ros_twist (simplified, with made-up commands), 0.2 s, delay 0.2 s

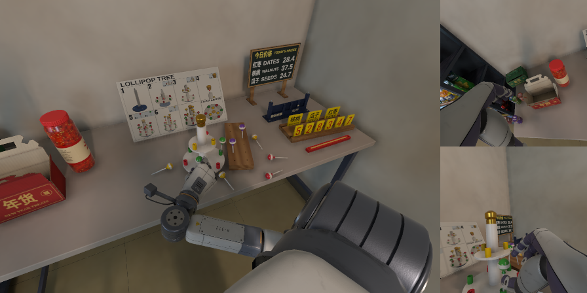R 480 -375 120, 67 -59 -45, -26 -75 61, 22, tips 14 21 125, 15 73 126, 7 43 69, -10 41 60, -22 39 56. L 623 80 547, 0 0 -100, -100 0 0, 96, tips 15 12 123, 21 -106 124, 4 -106 125, -13 -107 122, -28 -104 102. Base. Head -48 42. Camera 105 -63 630, 50 -56 -66, -75 -66 0

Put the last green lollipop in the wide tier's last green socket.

right_twist: {linear: {x: -0.037, y: 0.084, z: -0.043}, angular: {x: 0.66, y: -0.15, z: -0.11}}
right_gripper: {position: 0.024}
right_thumb: {thumb_x: 0.000, thumb_y: 0.000, thumb_z: 0.000}
right_index: {index_x: 0.000, index_y: 0.000, index_z: 0.000}
right_middle: {middle_x: 0.000, middle_y: 0.000, middle_z: 0.000}
right_ring: {ring_x: 0.000, ring_y: 0.000, ring_z: 0.005}
right_little: {little_x: 0.004, little_y: 0.000, little_z: 0.005}
left_twist: {linear: {x: 0.000, y: 0.000, z: 0.000}, angular: {x: 0.00, y: 0.00, z: 0.00}}
left_gripper: {position: 0.096}
left_thumb: {thumb_x: 0.000, thumb_y: 0.000, thumb_z: 0.000}
left_index: {index_x: 0.000, index_y: 0.000, index_z: 0.000}
left_middle: {middle_x: 0.000, middle_y: 0.000, middle_z: 0.000}
left_ring: {ring_x: 0.000, ring_y: 0.000, ring_z: 0.000}
left_little: {little_x: 0.000, little_y: 0.000, little_z: 0.000}
cmd_vel: {linear: {x: 0.000, y: 0.000}, angular: {z: 0.00}}
head: {pan: 0.00, tilt: 0.00}
